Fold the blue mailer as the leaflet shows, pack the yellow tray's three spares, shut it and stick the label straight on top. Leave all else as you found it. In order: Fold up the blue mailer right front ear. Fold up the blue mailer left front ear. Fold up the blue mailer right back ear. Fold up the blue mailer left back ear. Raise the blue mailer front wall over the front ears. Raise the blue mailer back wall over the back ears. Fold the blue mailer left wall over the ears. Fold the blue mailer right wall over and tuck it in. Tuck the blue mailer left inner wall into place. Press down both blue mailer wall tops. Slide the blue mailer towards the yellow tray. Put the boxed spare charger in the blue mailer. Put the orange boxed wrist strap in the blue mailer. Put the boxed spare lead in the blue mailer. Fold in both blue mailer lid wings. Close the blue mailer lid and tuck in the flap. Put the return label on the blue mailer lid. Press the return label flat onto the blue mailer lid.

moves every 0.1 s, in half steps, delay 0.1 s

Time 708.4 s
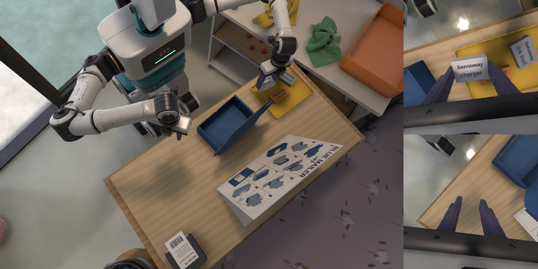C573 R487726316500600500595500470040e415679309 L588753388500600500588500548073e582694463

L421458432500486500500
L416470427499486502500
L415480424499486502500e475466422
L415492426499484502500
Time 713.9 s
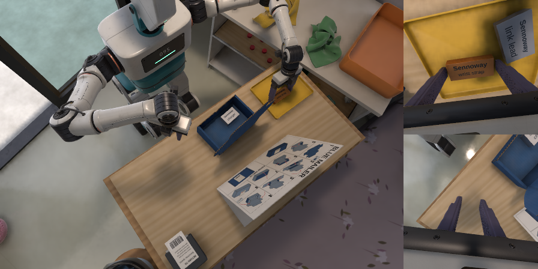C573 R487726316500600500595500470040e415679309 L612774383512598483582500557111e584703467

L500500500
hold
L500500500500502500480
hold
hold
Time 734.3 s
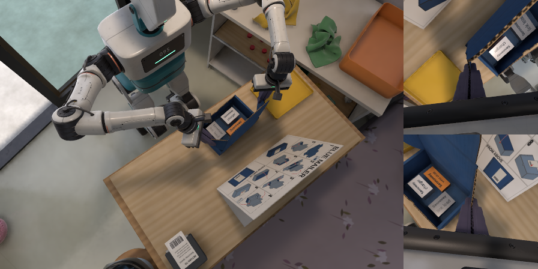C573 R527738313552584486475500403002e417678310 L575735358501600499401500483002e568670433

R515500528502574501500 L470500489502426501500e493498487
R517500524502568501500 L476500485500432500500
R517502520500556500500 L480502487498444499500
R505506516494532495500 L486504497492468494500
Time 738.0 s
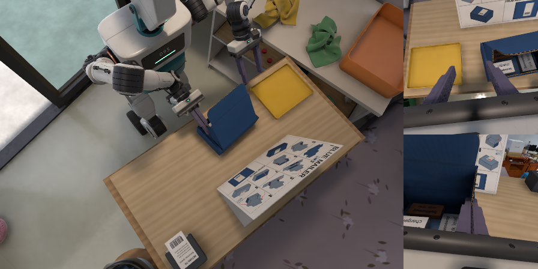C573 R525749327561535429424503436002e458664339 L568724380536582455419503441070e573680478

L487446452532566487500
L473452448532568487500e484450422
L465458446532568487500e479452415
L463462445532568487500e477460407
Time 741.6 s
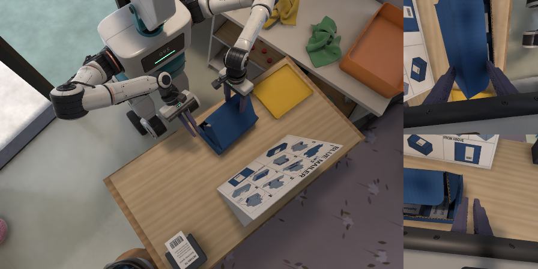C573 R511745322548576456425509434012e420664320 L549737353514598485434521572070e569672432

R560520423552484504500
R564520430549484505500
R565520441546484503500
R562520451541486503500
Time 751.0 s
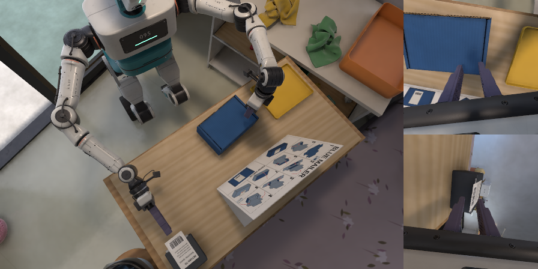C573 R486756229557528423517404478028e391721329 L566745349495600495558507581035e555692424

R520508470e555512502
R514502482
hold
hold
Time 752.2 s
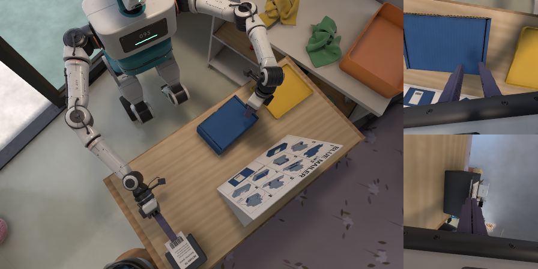C573 R490755223557526422516404479000e401723329 L566745349495600495558507581035e555692424

R496502503
R495488506
R493462510
R492438511504500502500
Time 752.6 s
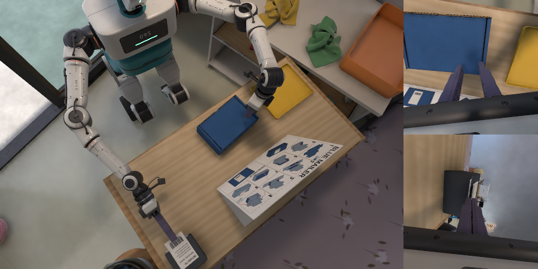C573 R490754223557527423516404478000e400722329 L566745348495600495558507581035e555692424

R495432506
R498434508503500504500
R504440527503500504500e487440502
R516448551504498502500e474450507
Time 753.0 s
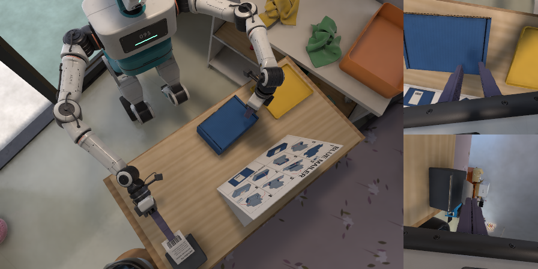C573 R489738226556530423518404476000e397709329 L566745349495600495558507581035e555692424

R533472580e471476503
R542490601502498501500
R548498611500498500500
R550500612500496500500
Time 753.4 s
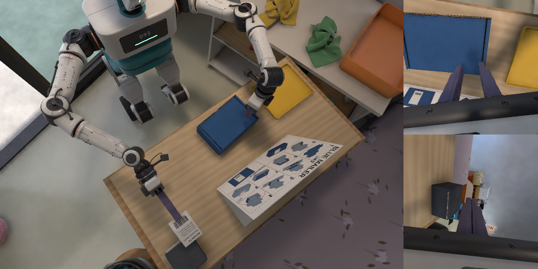C573 R496733245557531424519405475000e391703329 L566745349495600495558507581035e555692424

R550502612
R549500614500498500500e513496500
R551500615500496500500e527492500
R552500613e538490502
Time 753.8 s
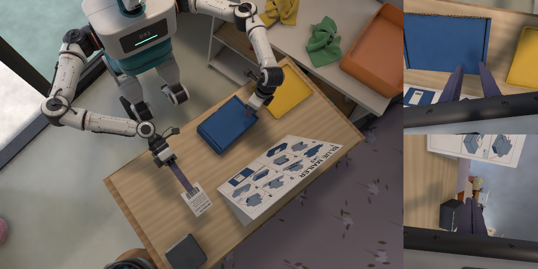C573 R506733270559531425519405476000e392703329 L566745349495600495559507581035e555692424

R550502612500498500500e544492503
R549500614500498500500e552494504
R547500613500496500500e557492507
R548502611
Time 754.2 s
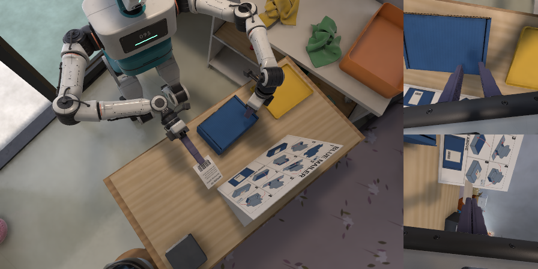C573 R516733295560531427520405476000e401701330 L566745349495600495558507581035e555692424

R548502611500498500500
R549502614500498500500
R549500614500498500500
R547502613500496500500
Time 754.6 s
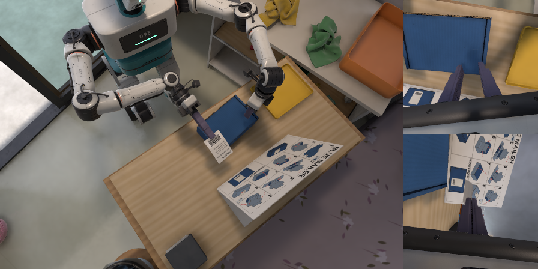C573 R527733320562531428520405477000e417700334 L566745349495600495558507581035e555692424

R548502611
R545500605500498500500e580492546
R528500564
R509500521
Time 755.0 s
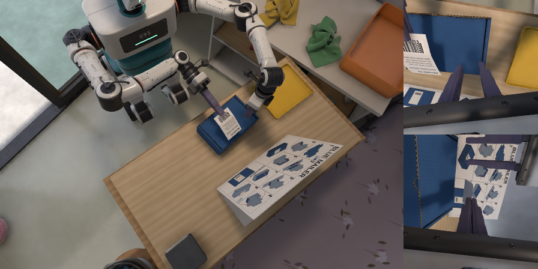C573 R536733343563531429521405477000e435700343 L566745349495600495558507581035e555692424

hold
R501500498500498500500
hold
R498504499
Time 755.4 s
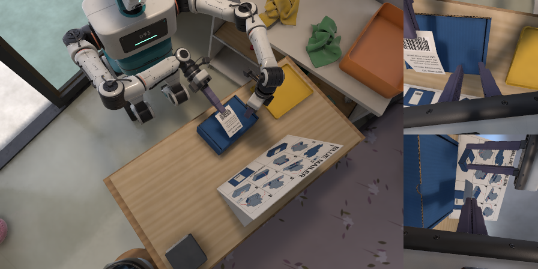C573 R537734344564531429521405477000e437699344 L566745349495600495558507581035e555692424

R497532501e505506503
R495560504e507504504
R495556504e510498507
R496536503e511492510 L496500495
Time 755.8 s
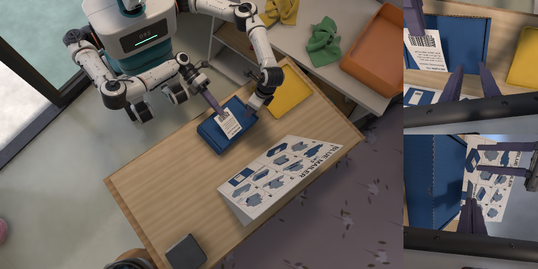C573 R536742344564531429521405477000e438700345 L566745349495600495558507581035e555692424

R495528506498500499500e509488509 L469504473
R493526510e513486514 L441510449
R492526507497500496500e516484517 L427514437
R494526508 L429518441
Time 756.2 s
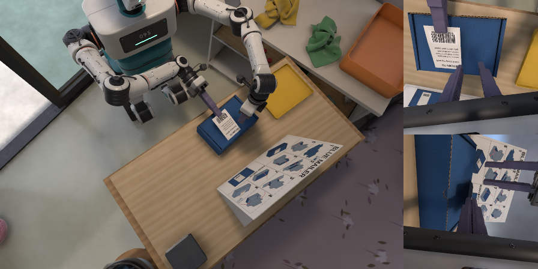C573 R535747345564529429520404478000e440698347 L559746343494600495559507581035e551692419

R495528506498500499500 L447534454
R495528504498500499500 L468550470
R498516504 L487550486
L496536495
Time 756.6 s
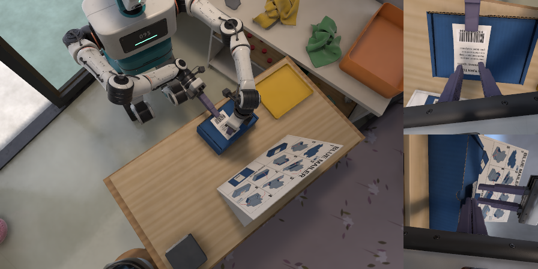C573 R534753347565527429518404480000e443699349 L548753333495600496558507581035e542696409

L500518500
R500502500500500500500
hold
hold
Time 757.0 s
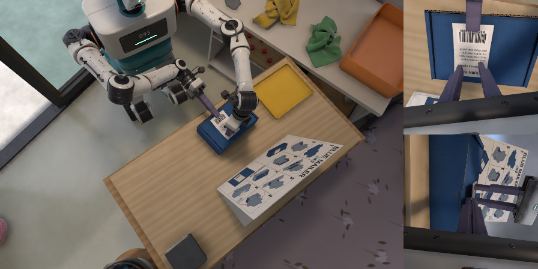C573 R534754347565526428517403481000e443700349 L547756332495600495558507581035e543697409

R499502502500500500513
hold
hold
R500500500
R498506504
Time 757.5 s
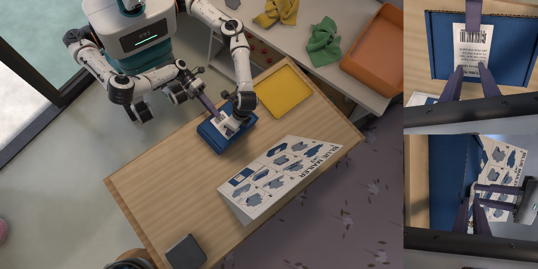C573 R534753347565525428517403482012e443700349 L547756332496600495558506581035e543697409

R489504512
R479502523 L500512500
R475492530503500504500 L495498504
R476478528506500505500e497462510 L490484511
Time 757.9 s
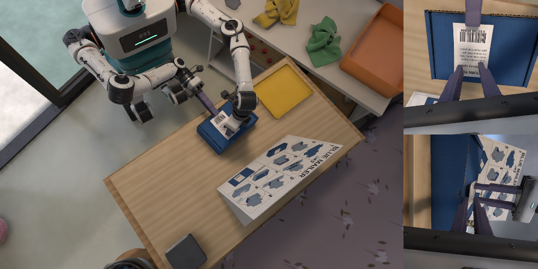C573 R531753349565525428517403482013e443700349 L547756332496600495558506581035e543697409

R482458522510500507500e487436511 L476484528
R487446516511500510500e478440504 L463496544
R494462508 L472516533
R499488502504500502500 L486522513
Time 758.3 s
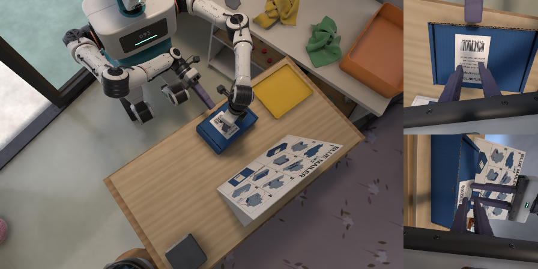C573 R527745354563533430522405476013e440689350 L542755338495600495559507581035e549695415

L494504508
L489482512
R500500500 L474484529
L464498542
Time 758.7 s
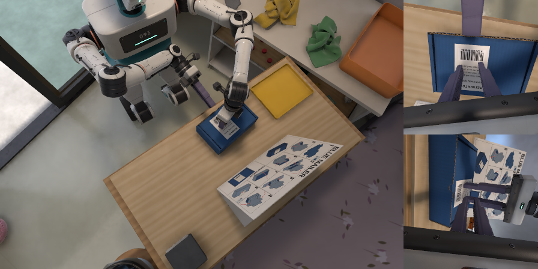C573 R527743354563534431523406474013e440688350 L540756340495600495558507581035e551694418

L474518532
L489528512e507502508
L496522503
hold
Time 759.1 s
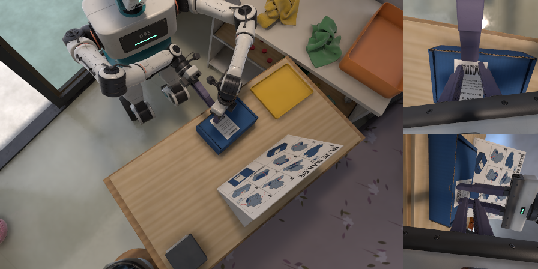C573 R527743355563534431523406475013e440688350 L534757347495600495558507581035e555693423

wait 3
R501502498
hold
R501502498
hold
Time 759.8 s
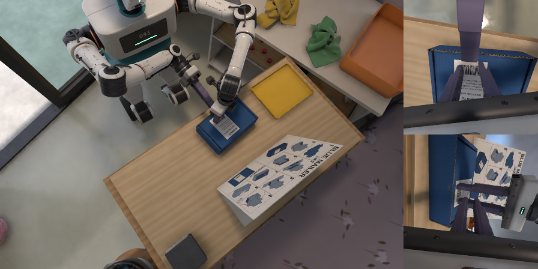C573 R527744354563534430523406475013e440688350 L534757347496600495558507581035e554693423

hold
R501472498511500510540 L499478502
R502444496521502520540 L504446505
R500430500525500522540 L520428517498498504500
R501436503525498522540 L539434534498498504500
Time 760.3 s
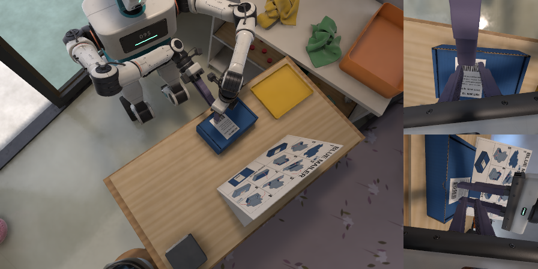C573 R527736354559547434531412465028e436684349 L535749347495600495558507581035e554691423

R502460501516500513522 L556448545498498504500
L563458553497498505500
R500500500500500500500 L565462557495498504500
L565462557497498505500
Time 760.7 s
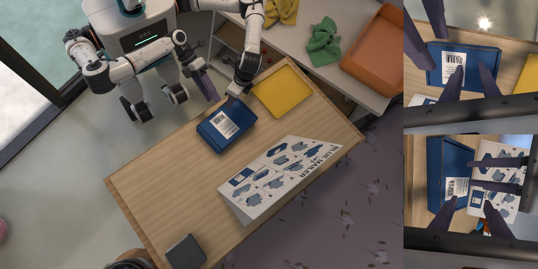C573 R527729354555558439538418457060e432680349 L547738358492599492557511582035e560688434

L566462555498496504500
L566462555498496504500e517494554
L565462557497498505500e513494552
L561466552498498504500e511496544
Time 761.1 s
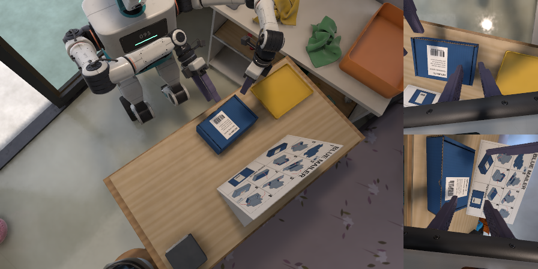C573 R527729354555557439538418457060e432680349 L561730371488599489554515583035e565687447

L538480531499498502500
hold
L500500500
hold
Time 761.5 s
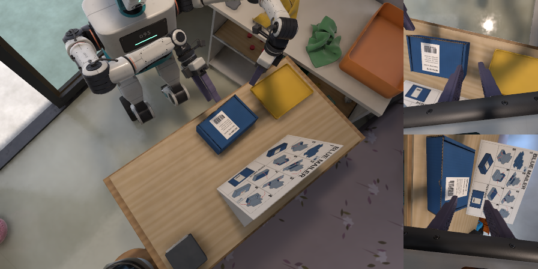C573 R527729354555557439538418457060e432680349 L568726376487598488553517583035e567687454

hold
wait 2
R499498502
hold
hold
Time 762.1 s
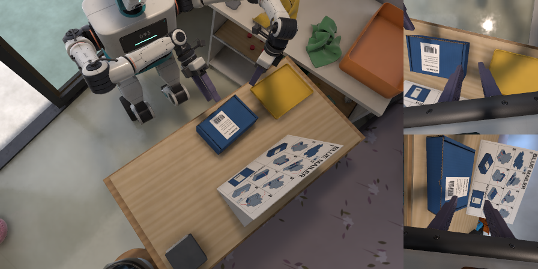C573 R527728354555557439538418457060e432680349 L568726376487598488553517583035e567687453

hold
hold
hold
hold
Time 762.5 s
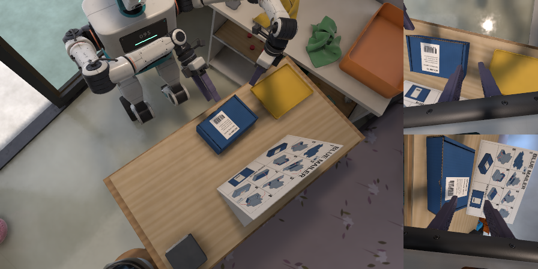C573 R527728354555557439538418457060e432680349 L568726376487598488553517583035e567687453

hold
hold
hold
hold
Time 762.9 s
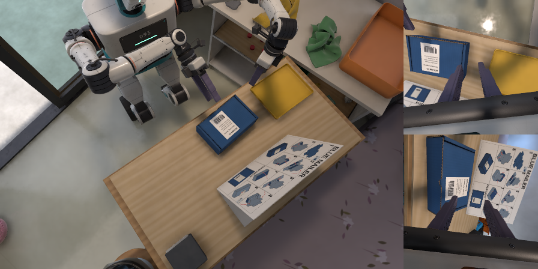C573 R527728354555557439538418457060e432680349 L568726376487598488553517583035e567687453

done
